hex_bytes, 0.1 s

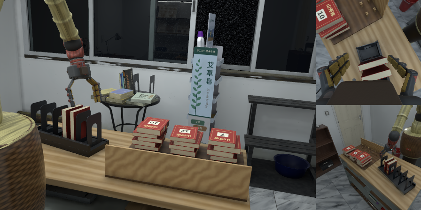R -308 373 1280, 25 94 -22, -66 0 -75, 124. Base. Camera 588, 1 27 96, 100 -5 0

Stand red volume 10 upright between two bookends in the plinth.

8A07A28357DD76889C106800800800
